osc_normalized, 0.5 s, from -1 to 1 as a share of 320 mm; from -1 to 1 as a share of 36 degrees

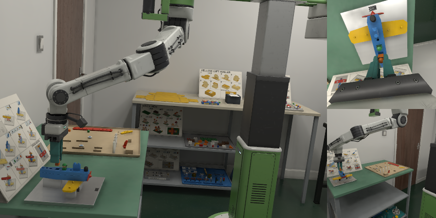R 706 432 115, 1 0 -100, 2 100 0, 15. Base. Camera 383 1546 528, -2 -98 -20, -100 0 7

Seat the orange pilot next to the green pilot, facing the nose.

[-0.006, 0.005, -0.025, -0.178, -0.196, 0.004, 1.00, 0.000, 0.000, 0.000]
